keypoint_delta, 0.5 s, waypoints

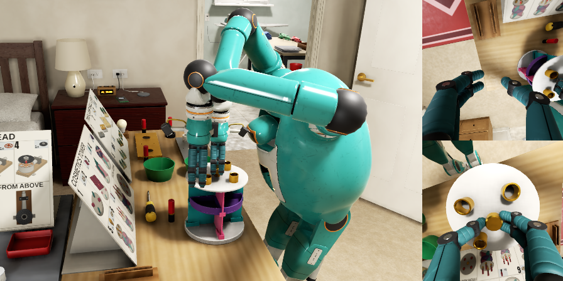R 35 515 1087, 1 100 -1, -2 -1 -100, 21, tips 0 -19 145, 12 19 146, -12 19 146. L -17 424 843, -1 100 1, 1 -1 100, 29, tips 0 24 146, 12 -23 147, -12 -23 147. Base. Camera 1524, 1 37 93, 100 -3 0

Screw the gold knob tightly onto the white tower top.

R502501500500500508500500490t500495500i500504500m500505500 L500500500t500500500i500500500m500500500
